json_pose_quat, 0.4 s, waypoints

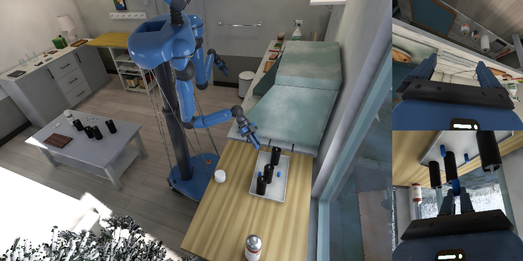R 463 -377 1060, 50 -61 -62, 77 63 0, 17. L 288 541 1050, 57 0 -82, 0 100 0, 94. Base. Camera 318 -1286 1993, -16 73 -66, 99 11 -12
{"right": {"position": [0.463, -0.377, 1.060], "rotation": [0.395, 0.387, 0.813, -0.185], "gripper": 0.017}, "left": {"position": [0.288, 0.541, 1.050], "rotation": [0.297, 0.000, 0.955, -0.001], "gripper": 0.094}, "base": [0.000, 0.000, 0.000]}

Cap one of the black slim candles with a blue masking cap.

{"right": {"gripper": 0.009}}
